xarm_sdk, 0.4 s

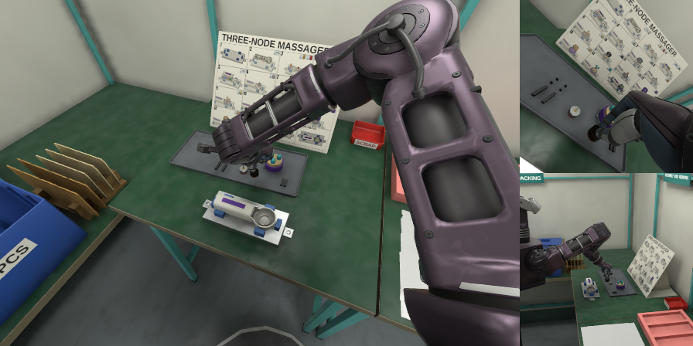R 529 -44 878, 4 -4 -100, 88 -48 5, 0, tips 13 32 105, 14 45 106, 5 37 61, -8 34 54, -18 33 49. Base. Camera 128 -11 1315, 65 -8 -76, -12 -99 0
arm.set_servo_cartesian([529.1, -44.3, 877.6, 177.0, 1.0, 61.3])
arm.set_gripper_position(0)
arm.move_thumb(12.6, 31.5, 104.6)
arm.move_index(13.7, 44.6, 105.9)
arm.move_middle(5.2, 36.8, 60.8)
arm.move_ring(-8.4, 33.7, 54.4)
arm.move_little(-17.6, 33.1, 49.2)
base.move(0.0, 0.0, 0.0)

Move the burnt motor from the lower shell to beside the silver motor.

arm.set_servo_cartesian([617.4, -36.9, 870.3, 174.6, 1.4, 61.1])
arm.set_gripper_position(2)
arm.move_thumb(12.8, 33.6, 103.6)
arm.move_index(14.0, 42.5, 104.7)
arm.move_middle(5.1, 36.8, 61.1)
arm.move_ring(-8.4, 33.8, 54.2)
arm.move_little(-17.3, 33.1, 49.1)
